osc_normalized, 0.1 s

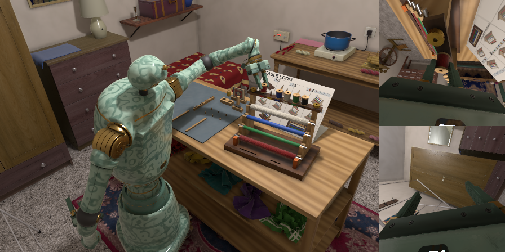R -229 -271 667, -79 45 41, -14 52 -85, 110. L 516 451 1094, 45 -34 -82, 61 80 0, 30. Base. Camera 798 -874 1767, -40 73 -56, 90 44 -7

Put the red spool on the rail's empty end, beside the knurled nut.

[0.000, 0.000, 0.000, 0.000, 0.000, 0.000, -1.00, 0.000, 0.003, -0.021, 0.000, 0.000, 0.000, 1.00, 0.000, 0.000, 0.000]
